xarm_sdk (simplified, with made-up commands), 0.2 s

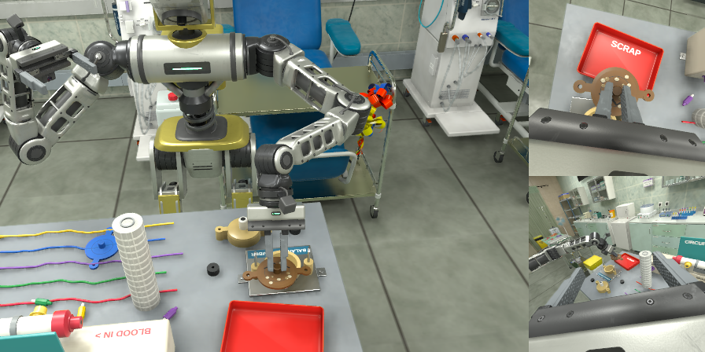R 326 -223 399, 65 75 -13, 75 -66 1, 110. L 622 202 125, 53 0 -85, 0 -100 0, 15. Camera 1296 166 867, -79 2 -61, 3 100 -2
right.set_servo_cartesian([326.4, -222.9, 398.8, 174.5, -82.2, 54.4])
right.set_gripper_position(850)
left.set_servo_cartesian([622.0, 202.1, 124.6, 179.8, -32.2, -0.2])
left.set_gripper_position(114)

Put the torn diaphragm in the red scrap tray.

left.set_servo_cartesian([676.6, 191.0, 113.9, 179.9, -32.7, -0.2])
left.set_gripper_position(3)
